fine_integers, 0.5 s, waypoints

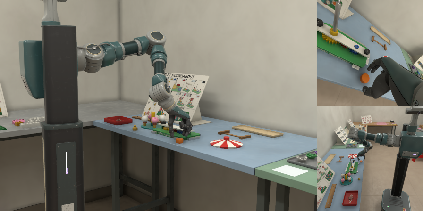R -84 -517 41, 0 -1 -100, 5 -100 1, 49, tips 14 15 124, 24 79 126, 6 79 126, -10 40 66, -22 39 60. Base. Camera -1556 307 424, 89 -44 -15, -44 -90 0
-8405,-51699,4128,31335,807,71,4902,1442,1484,12414,2415,7855,12556,617,7919,12574,-984,4044,6601,-2160,3921,5951,0,0,0

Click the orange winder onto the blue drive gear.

-8349,-52077,1479,31333,802,75,2831,1515,2449,12491,2414,6656,12557,614,6720,12573,-991,4015,6575,-2099,3942,5859,1,-1,2
